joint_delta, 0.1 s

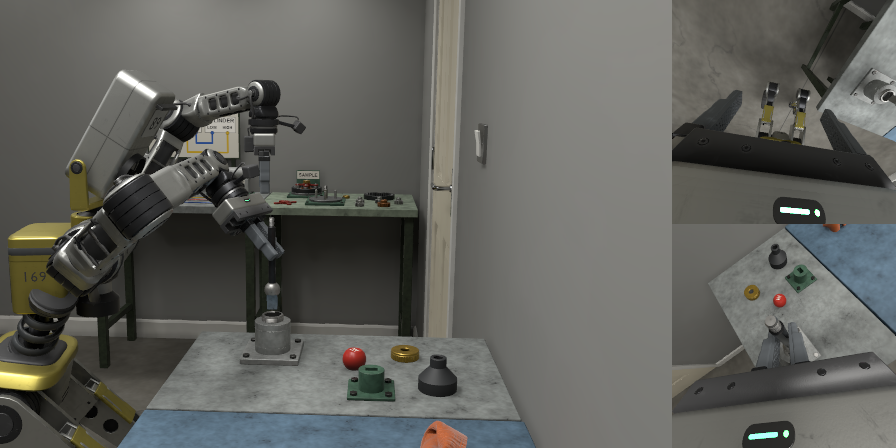R joints 136 51 -101 126 -96 106 101, 410 -254 1005, 58 -40 -71, -57 -82 0, 13. L joints 151 15 -123 73 -32 100 -134, 402 89 1088, 0 0 -100, 0 -100 0, 110. Torso joints 224. Base. Camera 360 -1568 1294, 12 98 -18, 99 -12 1

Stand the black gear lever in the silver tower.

R511488467506500487530487 L500501500502500499500500 B500500500
